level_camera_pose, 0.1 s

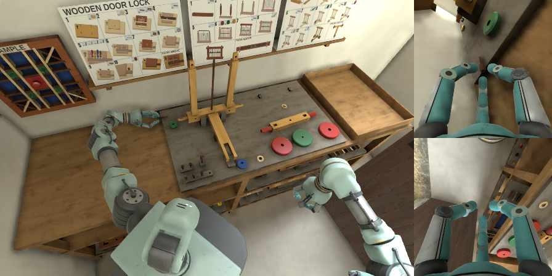R 392 793 256, 1 100 1, -13 0 99, 28, tips 0 -22 147, 19 11 146, -19 11 146. L -281 946 782, 90 32 29, 11 47 -87, 22, tips 0 19 146, 17 -9 147, -17 -10 146. Base. Camera 1780, 1 83 56, 100 -2 0
R598698314501600501487500599028t500500500i500500500m500500500 L430736445590532529511547413022t500500500i500500500m500500500 B500500500

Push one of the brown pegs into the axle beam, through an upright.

Ri500501500 L431737446591532528511548413022
